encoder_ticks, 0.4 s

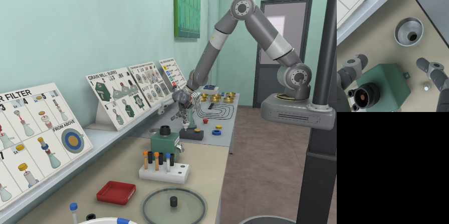R joints -27 33 -18 121 123 22 -3, 664 158 999, 58 25 -78, -23 -86 -45, 85, tips 0 -56 176, 30 124 157, 0 52 178, -30 124 157. Torso joints 852. Camera -74 1260 1397, 53 -80 -28, -84 -55 -2
1743,2428,1844,3422,3449,2304,2010,85,0,-56,176,30,124,157,0,52,178,-30,124,157,852

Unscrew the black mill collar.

1865,2359,2079,3394,3585,1985,2367,77,0,-53,176,30,124,158,0,46,178,-30,124,157,853
